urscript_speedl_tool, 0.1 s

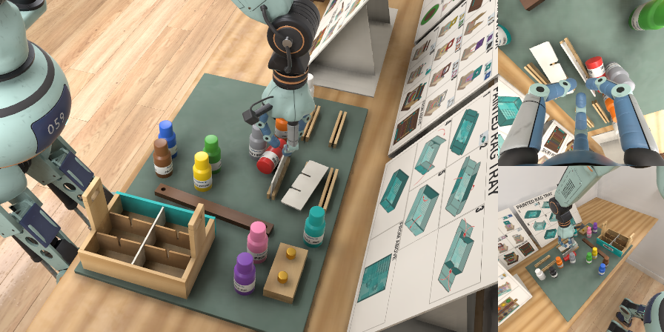R 81 728 771, 1 100 0, -19 0 98, 18, tips 0 -16 146, 15 9 146, -15 9 146. Base. Camera 821, 1 72 70, 100 -2 0

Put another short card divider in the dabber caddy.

speedl(in_tool([0.007, -0.013, 0.077, 0.00, 0.00, 0.00]), a=5)
rq_move(222)
set_thumb([0.000, 0.000, 0.000])
set_index([0.000, 0.000, 0.000])
set_middle([0.000, 0.000, 0.000])
set_base([0.000, 0.000, 0.00])
